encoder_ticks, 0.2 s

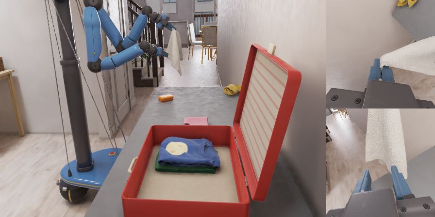R joints 0 -11 123 49 -63 -49, 501 -68 273, 65 67 -37, 72 -69 1, 44. L joints -34 26 119 -31 -96 -68, 598 4 431, 82 7 -58, -57 -5 -82, 6. Torso joints 766. Base. Camera 109 -2039 574, 18 93 -32, 98 -20 -4
2051,1926,3451,2604,1333,1492,44,1660,2346,3400,1693,955,1269,6,766,0,0,2048

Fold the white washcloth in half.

2008,1902,3468,2531,1412,1563,44,1642,2365,3364,1638,944,1315,0,766,0,0,2048
